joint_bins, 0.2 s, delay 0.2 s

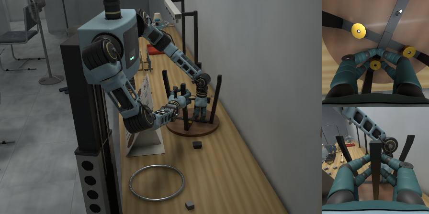R joints 23 1 -90 70 27 19 88, 273 281 251, 16 99 0, 99 -16 0, 15, tips 19 -15 130, 19 16 130, -19 16 130, -19 -15 130. L joints 15 57 -54 76 -116 56 116, 336 413 46, -9 -3 -100, -21 98 0, 0, tips 19 8 127, 19 -4 126, -19 -18 131, -19 18 131. Torso joints 917. Base. Camera 531 -1342 1025, -20 87 -46, 98 20 -5

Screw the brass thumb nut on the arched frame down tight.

128 128 128 128 128 128 128 0 128 128 128 128 128 128 128 128 128 128 128 128 140 131 110 128 126 121 47 32 128 129 128 128 127 128 128 127 128 128 130 128 128 128 128 128
